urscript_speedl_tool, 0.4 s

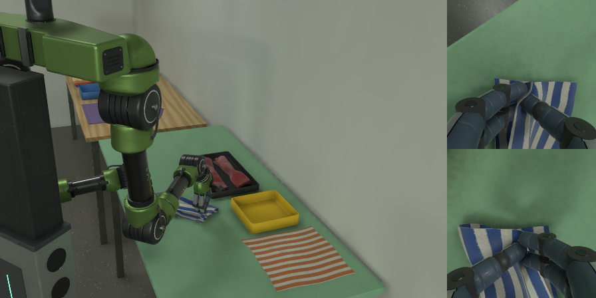R -46 970 1526, 2 100 4, -46 5 -88, 0, tips 0 -5 142, 12 7 145, -12 6 145. L -272 971 1587, 7 92 39, 27 -39 88, 0, tips 0 6 146, 12 -3 148, -12 -2 147. Base. Camera 1014, 1 43 90, 100 -3 0

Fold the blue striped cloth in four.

speedl(in_tool([-0.005, -0.011, 0.027, 0.00, 0.00, 0.00]), a=5) # right
rq_move(255) # right
set_thumb([0.000, 0.000, 0.000]) # right
set_index([0.000, 0.000, 0.000]) # right
set_middle([0.000, 0.000, 0.000]) # right
speedl(in_tool([0.000, -0.009, 0.018, -0.03, -0.06, 0.00]), a=5) # left
rq_move(255) # left
set_thumb([0.000, 0.000, 0.000]) # left
set_index([0.000, 0.000, 0.000]) # left
set_middle([0.000, 0.000, 0.000]) # left
set_base([0.000, 0.000, 0.000])
